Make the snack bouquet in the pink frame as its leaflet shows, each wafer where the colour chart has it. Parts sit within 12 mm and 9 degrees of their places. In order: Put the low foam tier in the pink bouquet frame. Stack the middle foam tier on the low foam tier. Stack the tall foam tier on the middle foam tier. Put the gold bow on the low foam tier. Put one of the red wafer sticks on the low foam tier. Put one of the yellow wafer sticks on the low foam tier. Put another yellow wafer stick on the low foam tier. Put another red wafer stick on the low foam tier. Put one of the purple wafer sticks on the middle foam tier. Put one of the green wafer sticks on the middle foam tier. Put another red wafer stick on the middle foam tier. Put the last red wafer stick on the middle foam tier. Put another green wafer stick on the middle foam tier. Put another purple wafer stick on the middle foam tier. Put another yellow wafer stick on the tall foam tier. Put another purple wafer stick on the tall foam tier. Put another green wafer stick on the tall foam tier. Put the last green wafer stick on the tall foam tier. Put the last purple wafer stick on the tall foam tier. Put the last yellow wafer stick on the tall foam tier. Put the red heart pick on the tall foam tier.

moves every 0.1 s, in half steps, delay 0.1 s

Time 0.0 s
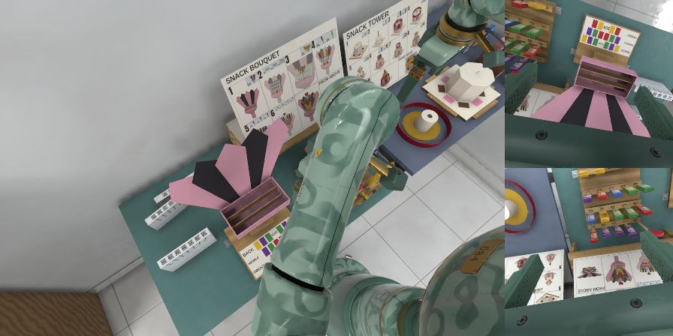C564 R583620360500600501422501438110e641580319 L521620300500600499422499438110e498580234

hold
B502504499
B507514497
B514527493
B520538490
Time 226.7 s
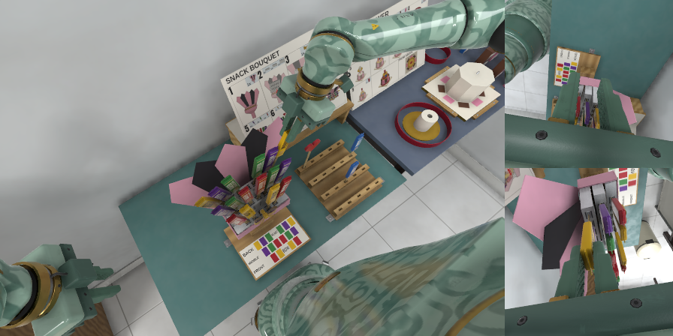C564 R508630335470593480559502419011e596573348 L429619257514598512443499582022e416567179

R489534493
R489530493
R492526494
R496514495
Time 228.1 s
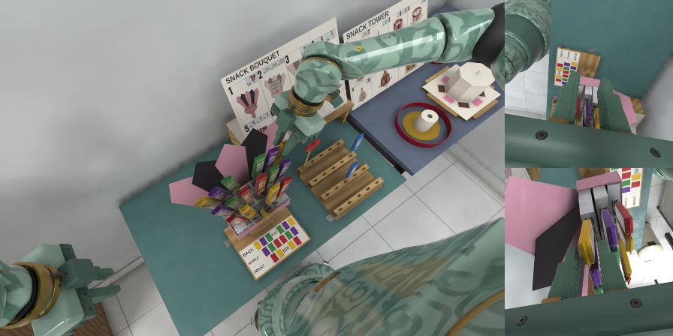C564 R505640333470593480559502419021e593578348 L429619257514598512443499582022e416567179

R521454514501500497500
R539488532507502489500
R552536546513502481500
R555566554514502477500
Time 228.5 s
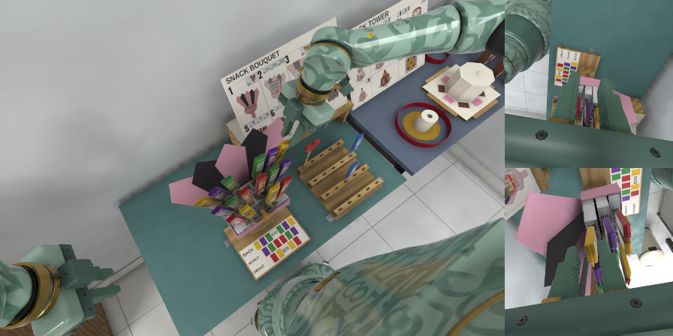C564 R511637338475595484558502419021e596575348 L429618257514598512443499582022e416567179

R554580552516500476511
R553584548516500478500e496508499
R553584548516502478500e489514499
R547584544514502483500
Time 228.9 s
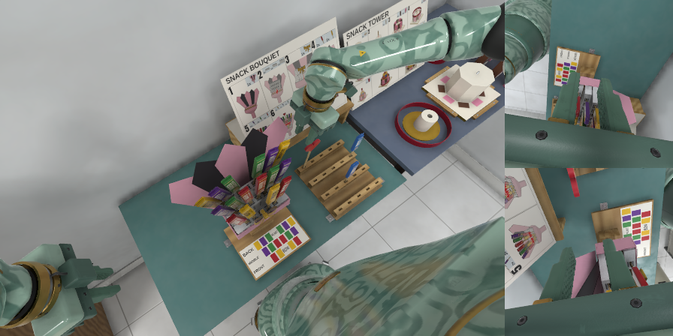C564 R522654349491599495558501419032e596577348 L429618257514598512443499582022e416566179

R541584535509500489500
R534574527506500492500
R524558517
R511532507
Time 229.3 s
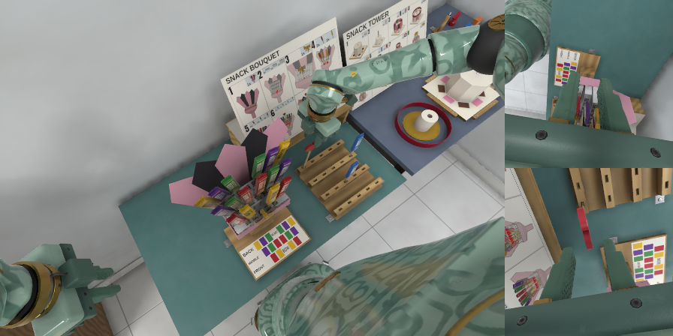C564 R530672357500600501558501419032e595583347 L429619257514598512443499582022e416566179

R503510501
hold
hold
R501512502
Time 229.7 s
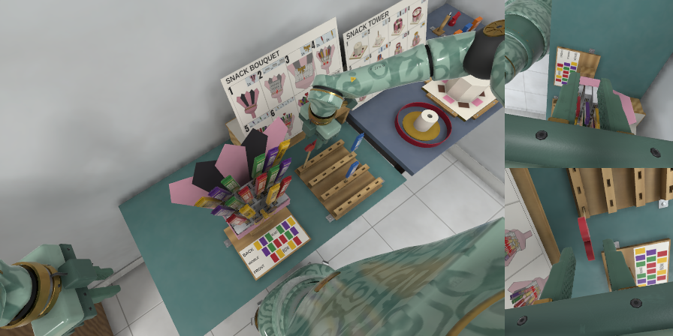C564 R531674357500600501558501418032e595586347 L429619257514598512443499582022e416566179

R501528504
R499538504
R496538508
R493530511
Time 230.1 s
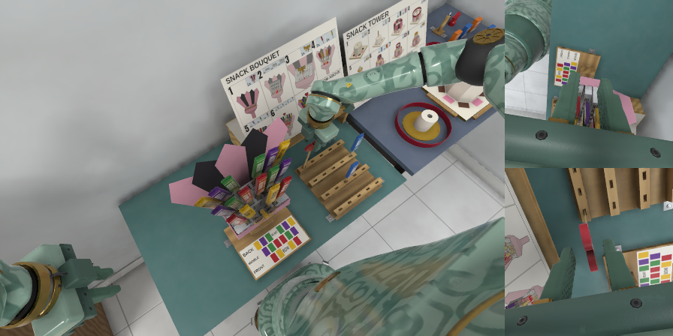C564 R531681358500600501558501418032e593589346 L429619257514598512443499582022e416566179

R493520511
R496510508
hold
hold
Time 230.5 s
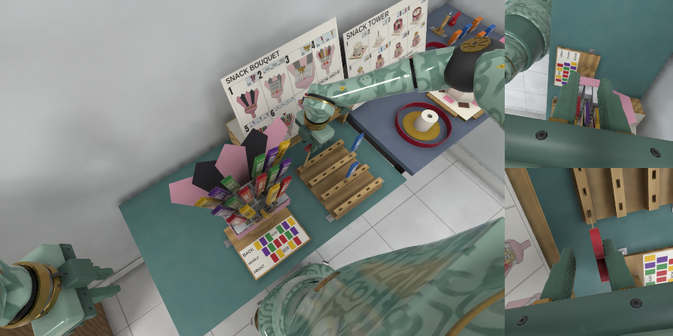C564 R530685360500600501558501418032e590592345 L429619257514598512443499582022e416566179

R500498500500500500476
hold
hold
hold
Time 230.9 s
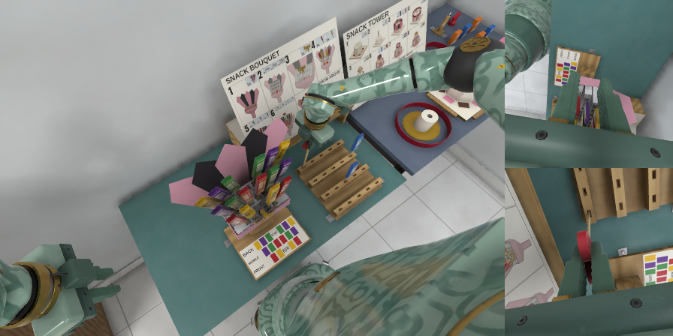C564 R530685360500600501558501418008e590592345 L429619257514598512443499582022e416566179

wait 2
R501472497
R501442497
R500418500
R500402500e522440510
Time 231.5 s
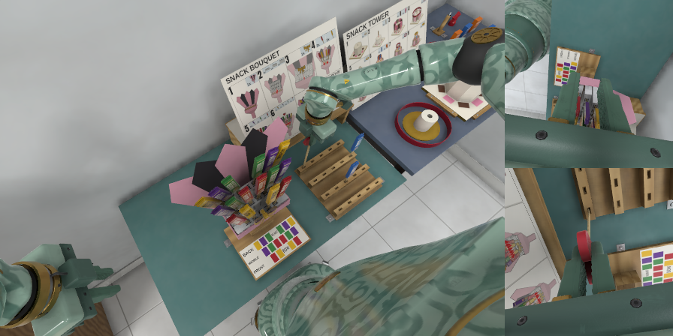C564 R530679360500600501558501418008e592589346 L429619257514598512443499582022e416566179

R501394497e521438508
R501392497500500500500e525438505
R499390498
R499392498
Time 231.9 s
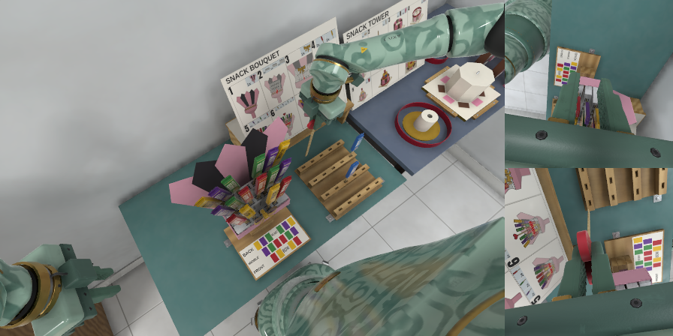C564 R530653360499600502558502418008e597576348 L429619257514598512443499582022e416566179

R499392496498500501500
R496392493
R487394485
R473402475
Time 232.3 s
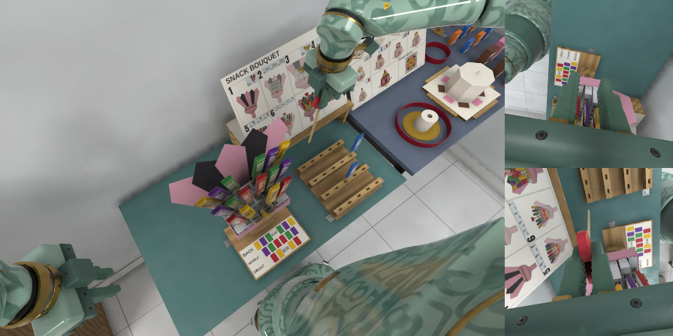C564 R529630359499600502558502418008e601564348 L429619257514598512443499582022e416566179

R454416460
R439432446500498500500
R426454439
R420472439
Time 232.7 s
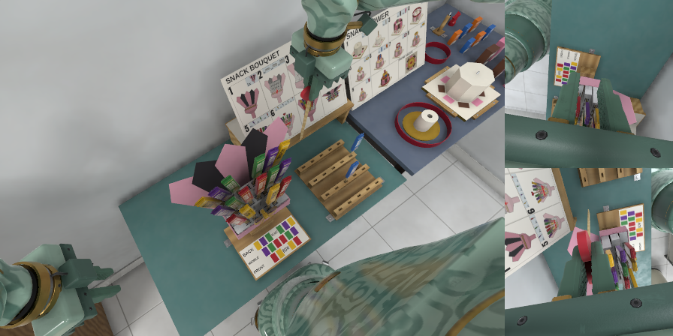C564 R520614351499600502558502419008e594555347 L429619257514598512443499582022e416566179

R414484439e411482490
R412494440e410492487
R412496440e408498481
R411498438
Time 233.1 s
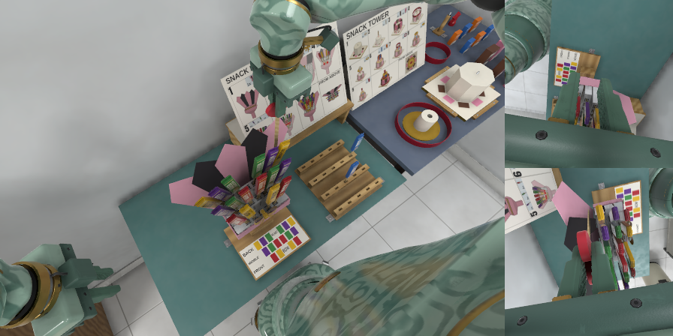C564 R499610336499600502558502419008e575552345 L429619257514598512443499582022e416566179

R416502439
R426508437
R459514444
R494518454
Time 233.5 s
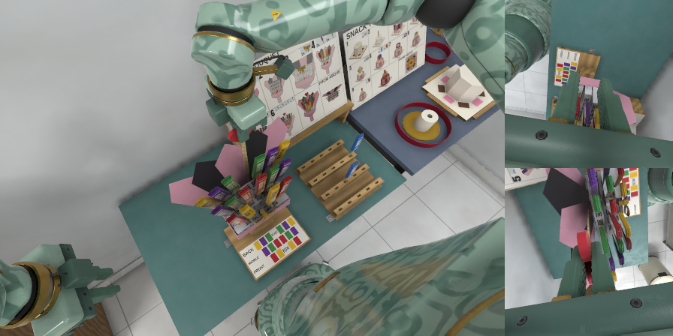C564 R484611324499600501558502419008e555552338 L429619257514598512443499582022e416566179

R507514475
R506506492
hold
hold
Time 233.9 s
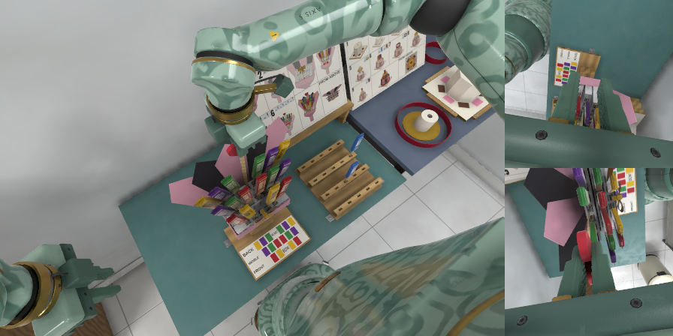C564 R483613317498600502558502419008e553554338 L429618257514598512443499582022e416566179

R501508497
R501516497499498498500
R501522497
R499526498
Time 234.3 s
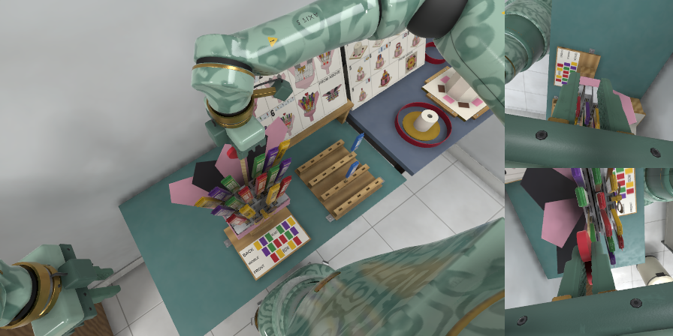C564 R483616317499600501559501419008e553555338 L429619257514598512443499582022e416566179

R500532500
R500534500
R502532499
R502528499502500499500
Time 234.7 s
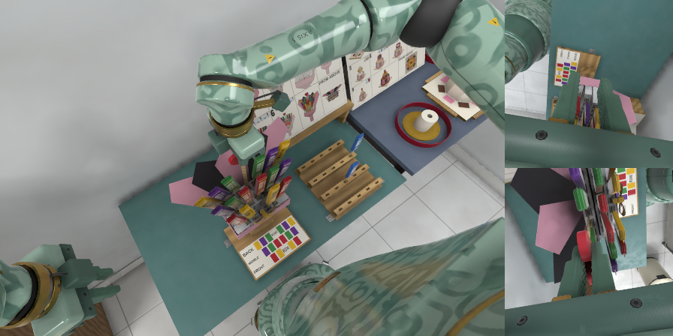C564 R483622317499600501559501419008e552559338 L429619257514598512443499582022e416566179

R501516502
R500504500
hold
hold
hold
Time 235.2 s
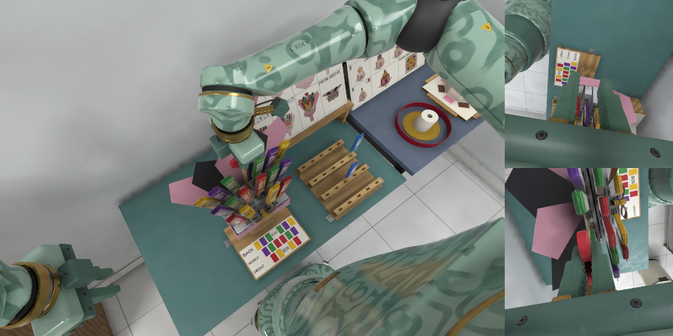C564 R483626317500600502559502419008e551561338 L429619257514598512443499582022e416566179

R502498499500500500514
hold
hold
R500500500
hold
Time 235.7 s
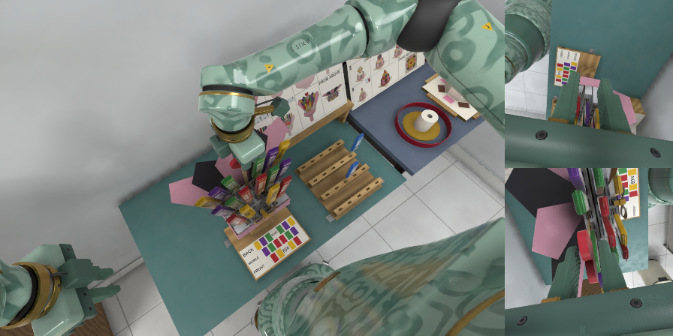C564 R483626317500600502559502419022e552561338 L429619257514598512443499582022e416566179

hold
hold
R502470499
R509444501
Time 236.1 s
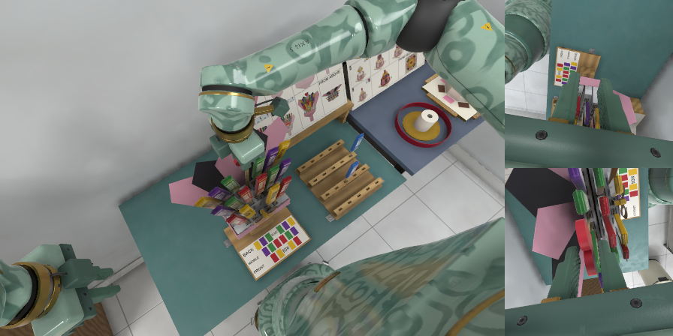C564 R483626317500600502559502419022e551561338 L429619257514598512443499582022e416566179

R536444514
R565458528
R585476538
R593492542500500500528
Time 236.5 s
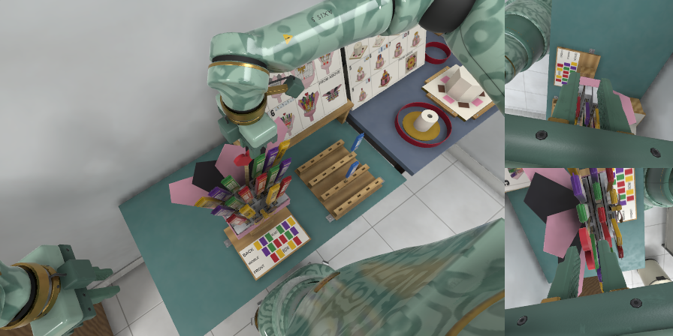C564 R490615320500600502559502419022e560555341 L429619257514598512443499582022e416566179

R595498543
R597498543
R597498541
R592498540
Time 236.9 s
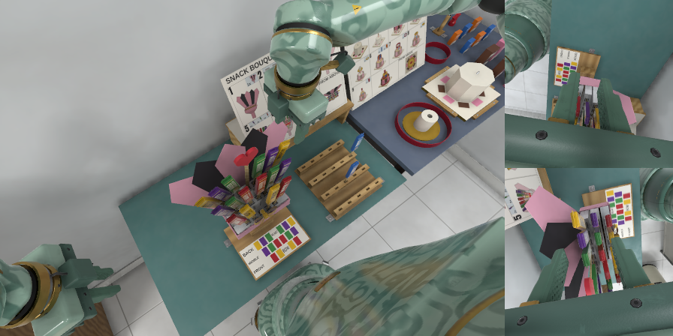C564 R508614328499600502559502419050e581554346 L429619257514598512443499582022e416566179

R580498535
R565500528
R536500516
R512500505
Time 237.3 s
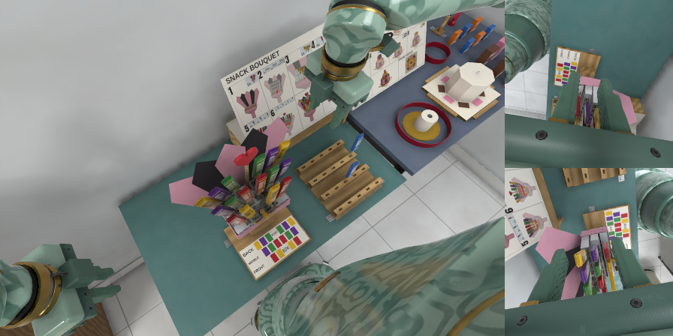C564 R528614337499600502559502419050e600554346 L429618257514598512443499582022e416566179

hold
hold
hold
hold
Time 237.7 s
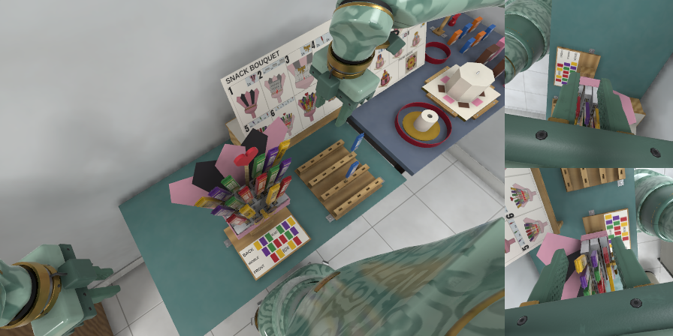C564 R529614338500600502559502419050e601554346 L429619257514598512443499582022e416566179

hold
R500498500
hold
hold
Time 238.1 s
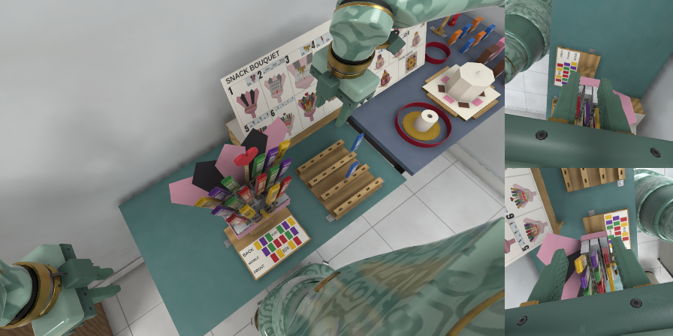C564 R529614338500600502559502419050e601554346 L429619257514598512443499582022e416566179

hold
hold
hold
hold
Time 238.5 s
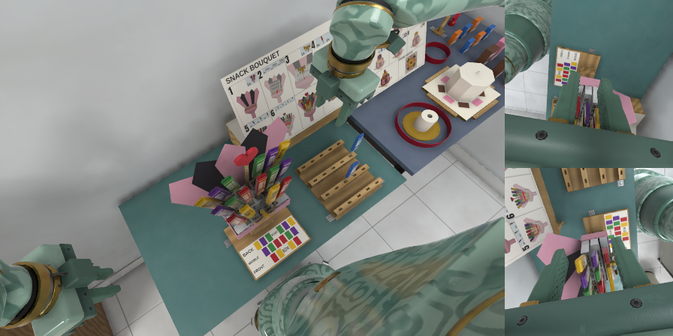C564 R529614338500600502559502419050e601554346 L429619257514598512443499582022e416566179

done
